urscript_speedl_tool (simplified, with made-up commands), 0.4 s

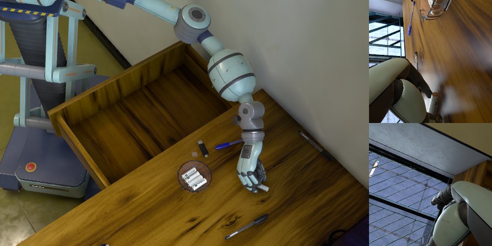R -607 858 697, 96 -17 -23, -20 14 -97, 96, tips 15 -12 123, 21 106 124, 4 106 125, -13 107 122. L 283 1173 541, 55 73 -40, 59 0 81, 17, tips 15 -24 124, 15 -70 125, 6 -44 75, -10 -40 66. Camera 1986, 5 84 54, 100 -5 0

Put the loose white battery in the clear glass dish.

right: speedl(in_tool([0.000, 0.000, 0.000, 0.00, 0.00, 0.00]), a=5)
right: rq_move(0)
right: set_thumb([0.000, 0.000, 0.000])
right: set_index([0.000, 0.000, 0.000])
right: set_middle([0.000, 0.000, 0.000])
right: set_ring([0.000, 0.000, 0.000])
left: speedl(in_tool([0.000, 0.000, 0.000, 0.00, 0.00, 0.00]), a=5)
left: rq_move(228)
left: set_thumb([0.000, -0.013, 0.000])
left: set_index([0.001, 0.010, 0.000])
left: set_middle([0.000, 0.000, 0.000])
left: set_ring([0.000, 0.000, 0.000])
